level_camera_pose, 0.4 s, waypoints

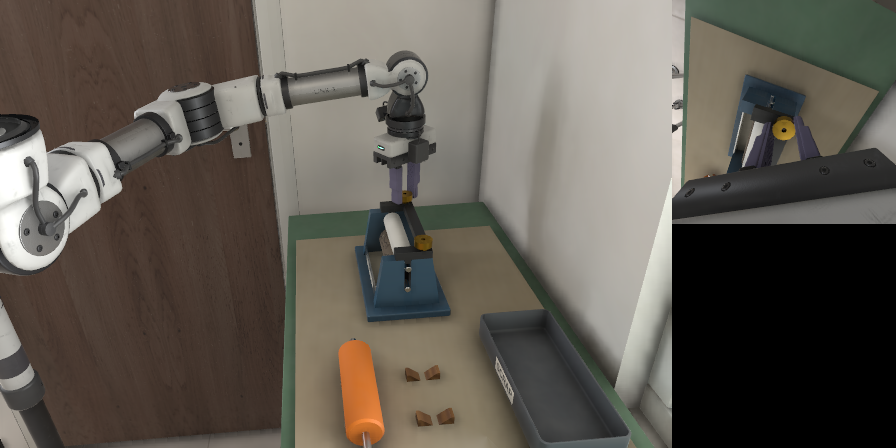R 107 434 908, 0 100 1, 81 -1 59, 28. Base. Camera 583, -2 48 88, 100 5 0
R527608477500600501581499559028 B500500500

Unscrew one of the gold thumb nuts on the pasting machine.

R527608477501600501505499600018
